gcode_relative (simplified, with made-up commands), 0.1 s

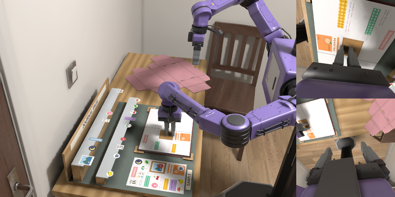R 459 -80 285, 0 0 -100, 0 -100 0, 94. L 534 183 41, -7 1 -100, 100 0 -7, 16. Base. Camera 455 1256 919, 14 -82 -55, -98 -18 2

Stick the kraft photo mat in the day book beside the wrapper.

T2 G91 G1 X0.0 Y-0.3 Z3.1 A0.0 B0.0 C0.0 S16.4
